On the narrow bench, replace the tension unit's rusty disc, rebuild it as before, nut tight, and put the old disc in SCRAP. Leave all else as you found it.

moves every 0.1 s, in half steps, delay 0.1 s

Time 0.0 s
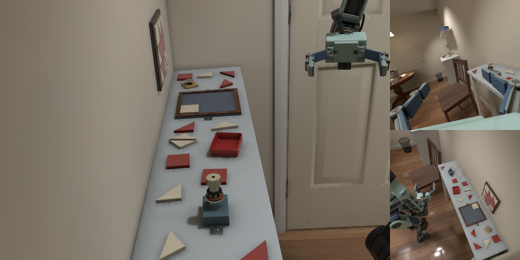C526 R576578474471507404404501529138e620491521

hold
B501498500
B505492500
B509483500
B513476500
B516471500
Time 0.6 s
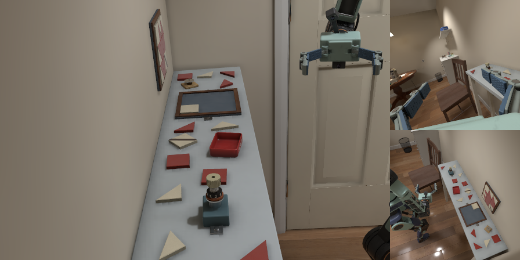C526 R572578478471507404404501529138e617491524

B517469500
B516470500
B514474501
B512480501
B508487500
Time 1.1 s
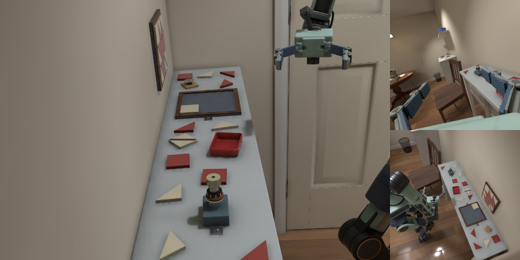C526 R559578491472507404404502528138e604491537

hold
hold
hold
hold
hold
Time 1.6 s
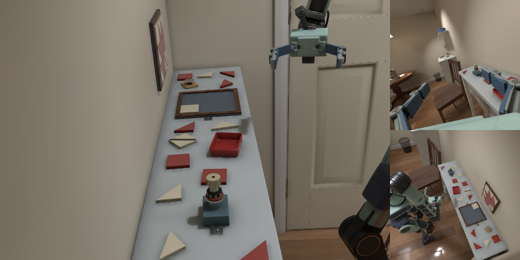C526 R558578492472507404404501529138e602491539

hold
R486500482510500498460
R468502462521500494460
R453504440531500490460
R443504428538500488460
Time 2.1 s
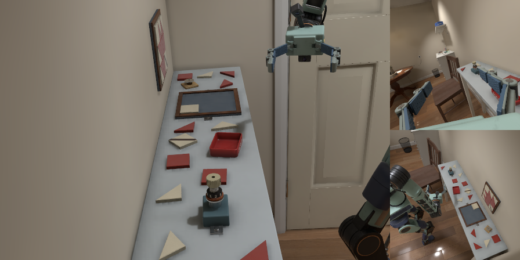C526 R553578487472518406404502529123e601487534

R437504421544500487460
R435506419544500487460
R432508418544500487460
R433510420544500487471
R432510418545502489500
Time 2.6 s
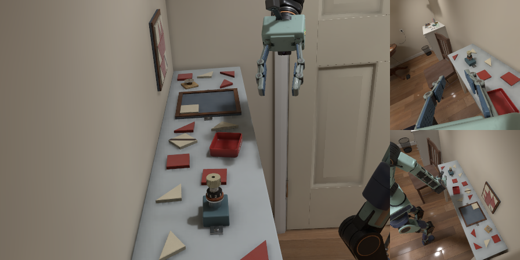C526 R535580465478556420404502528051e602472508

R432510418545502489500
R433510420545500489500
R431512420543500489500
R431514418543502489500
R432518416543502489500
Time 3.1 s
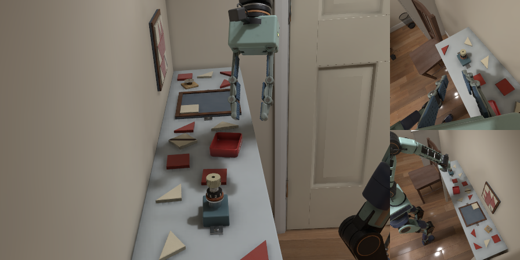C526 R517583442486585450404502529044e598471487

R432522416543502489500
R435526419543502489500
R438532423541500490500
R445536431537500491500
R460538451531502492500
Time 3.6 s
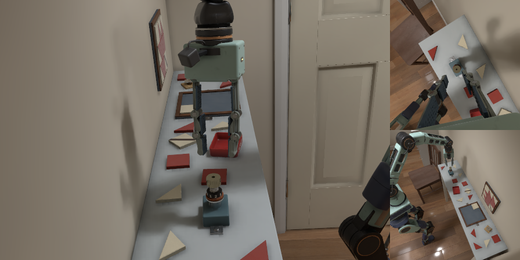C526 R499589420497599486404501529044e581486460

R476534470522502496500
R487520488510500500500
hold
hold
hold
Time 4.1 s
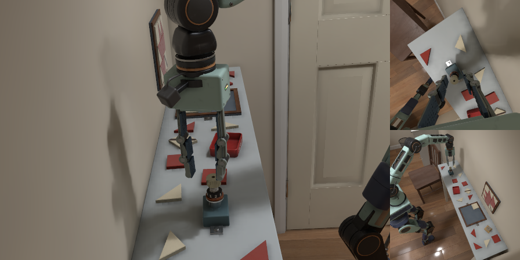C526 R495595414500600500405500530044e573503447

hold
hold
R500500500
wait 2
R511510512
R519520523
R518524521
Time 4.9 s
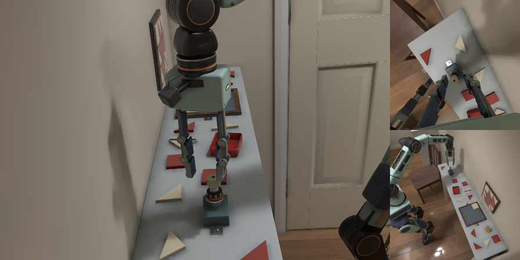C526 R495596415500600500405500530044e574501447

R511524512
R503522505
R500514502
hold
hold
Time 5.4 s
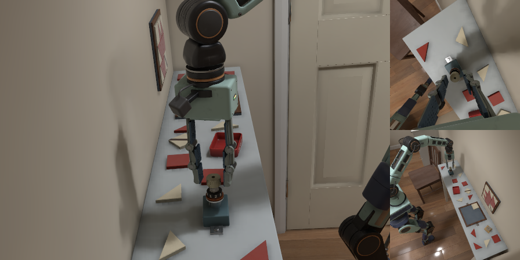C526 R498601418499600500405500530044e575500448

R500500500500500500460
R500502500500500500460
R500502500500500500460
R500500500500500500464
hold
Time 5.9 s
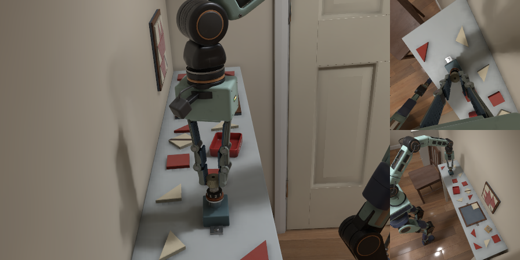C526 R498602418499600500405499530024e575500448

hold
hold
hold
R500498500500454500500
R500498500500410500500
R500498498500392500500
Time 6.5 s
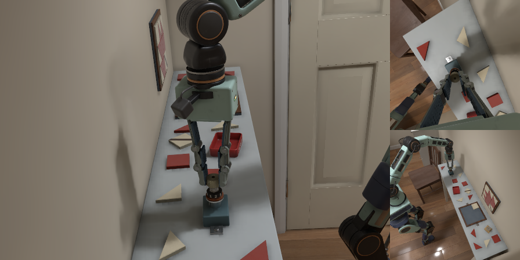C526 R498602418499600500401499517024e574500449

R500498498500392500500
R500498498500390500500e486500531
R500498498500392500500
R500498498500392498500
R500498498500392498500
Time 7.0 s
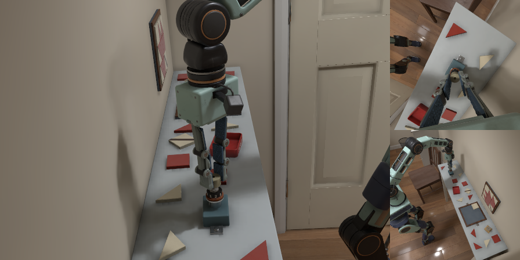C526 R498602418499600501434500425024e571500456

R502498498500392500500
R502498498498392500500
R501498496498392500500
R501498496500392500500
R501498496500392500500
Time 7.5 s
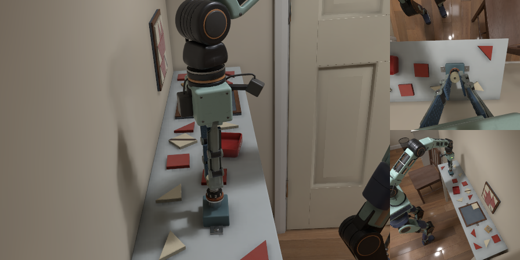C526 R498602419499600500530501405024e568501462

R501496496498392500500
R501496496498390500500
R501496496498390500500
R501496494500392500500e489514525
R501496494500392500500
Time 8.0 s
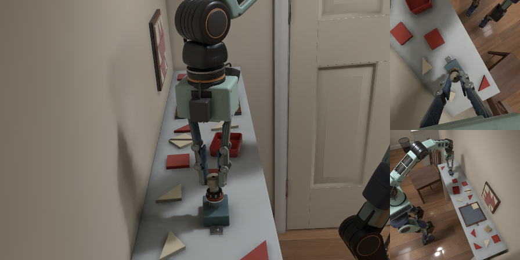C526 R498602419499600500597501475024e565503467

R501496494498392500500
R501496496498392500500
R501496496498392500500
R501496496498390500500
R501496494498392500500
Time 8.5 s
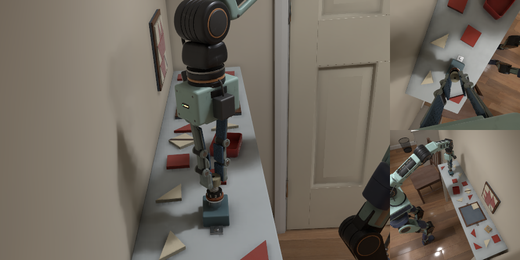C526 R498602419500600501572500570023e562507473

R499494494498390500500
R499494494498392500500e488520521
R499494494498398500510
R499494494498436500500
R501496494498478500500
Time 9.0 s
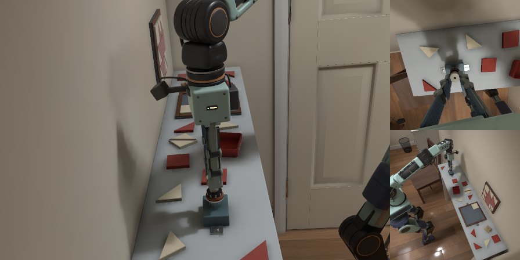C526 R498602419500600501480499598025e559511478

hold
hold
hold
hold
hold
R500502502500542500500
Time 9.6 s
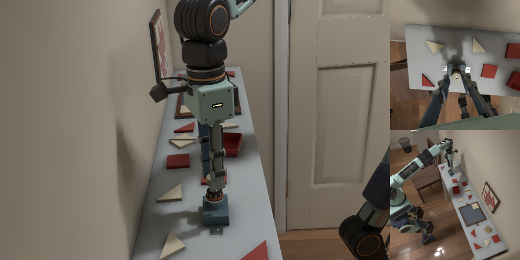C526 R498601418500600500470500595033e559512478

R500502502500586498500
R502498500500602498500
R500500498500604500500
R500500500500604500500
R500500502500604498500e508490488
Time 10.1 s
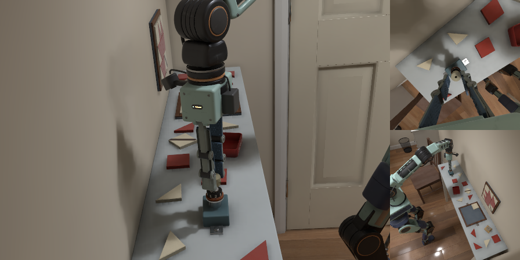C526 R498602418499600500548501588033e561508475

R500500500500602498500
R500500500500604500500
R502500500500604500500
R500500502500604498500
R498500500500602498500
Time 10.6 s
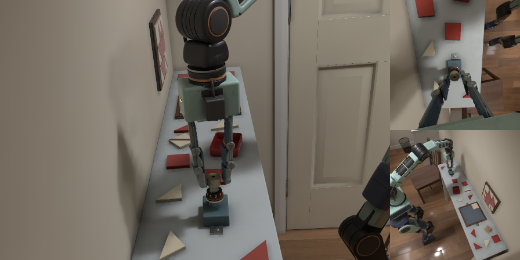C526 R498601418499600499600501509033e564504470

R498500500500602500500e507492482
R500500500500604500500
R500500502500604500500
R502500500500604498500
R500500500500602498500
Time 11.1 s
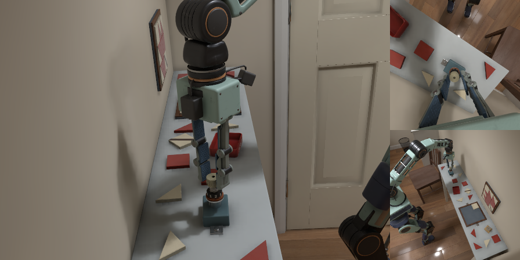C526 R498601418499600500564500423033e567502465

R498500500500602500500
R500500500500602500500
R502500500500604498500
R500502502500604498500e507500482
R498502502502602500500
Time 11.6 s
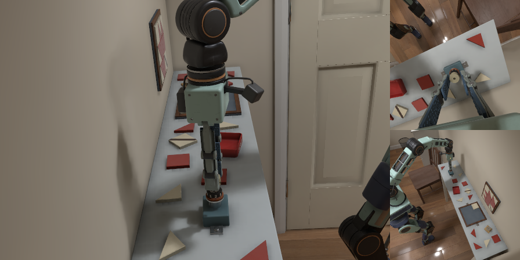C526 R498601418499600500472499404033e570500458

R500500500502604500500
R500498500500602500500
R500500502500604500500
R500502502500604500500
R500500500500602500500
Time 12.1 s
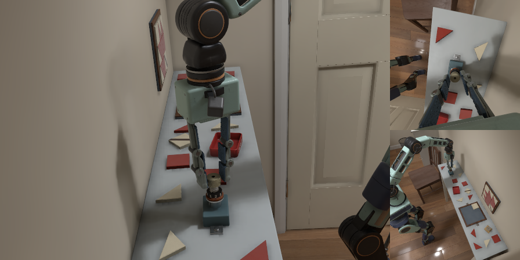C526 R498601418500600500405500470033e573500452

R500500500500602500500e507500484
R500500500500596500500
R500502500500560500500
hold
hold
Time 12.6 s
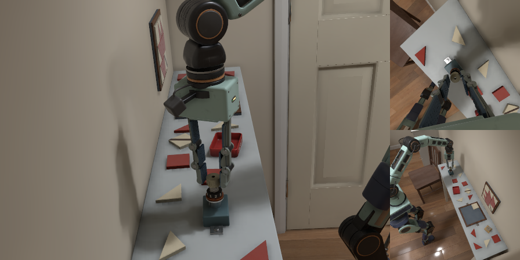C526 R498602418500600500410500543033e575500448

R500500500500500500467
hold
hold
hold
hold
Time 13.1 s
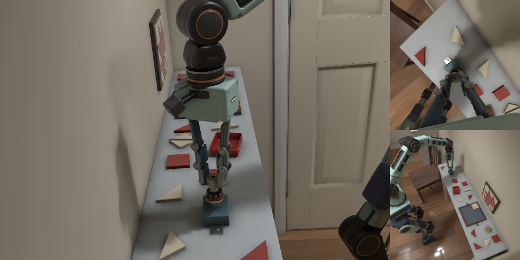C526 R498602418500600500410500543024e575500448

hold
R500498500500492500500
R500498500500456500500
R500498500500418500500
R500498500500400500500
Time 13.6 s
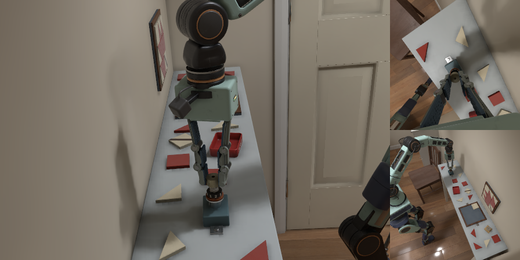C526 R498602418500600500402499522024e574500449

R500498500500398500500
R500498500500398500500
R500498500500396500500
R500498498500396500500
R500498498500396500500
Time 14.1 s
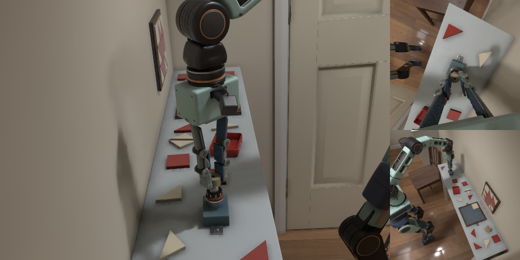C526 R498602418499600500427500432023e572500454

R500498498500396500500
R500498498500396500500
R500498498500398500500e487504527
R499498496500396500500
R499498496500396500500
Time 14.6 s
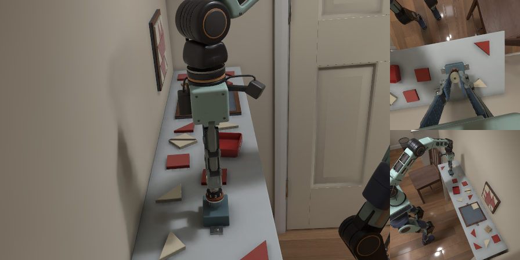C526 R498602419499600500515500401023e569500460

R499498496498396500500
R499498496498398500500
R501496494498396500500
R501496494498396502500
R501496494498396502500
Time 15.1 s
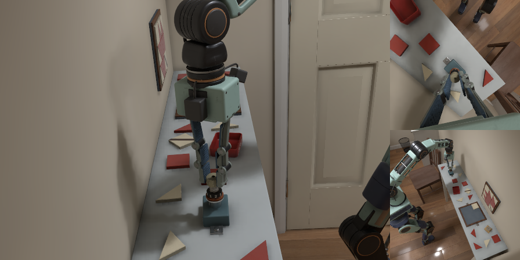C526 R498602419499600500590501457023e566502466

R501496494498396500500
R501496494498396500500e488514523
R501496494498396500500
R501496494498396500500
R503496493498396500500
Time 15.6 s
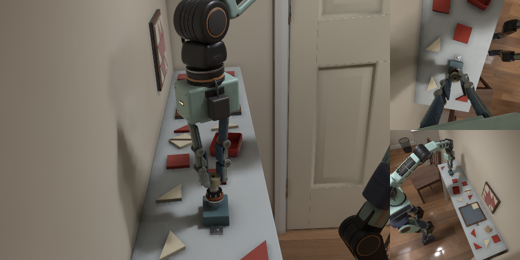C526 R498602419500600500586500551023e563506471

R503496493498396500500
R503496493498398500500
R503494493498396500500e490518520
R503494493498396500500
R503494493498404500510
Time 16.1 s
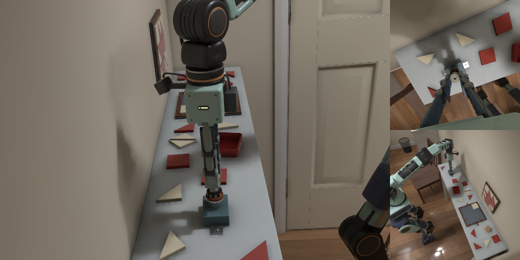C526 R498602419500600501506499600023e560510476

R503494493498440500500
hold
hold
hold
R500502500
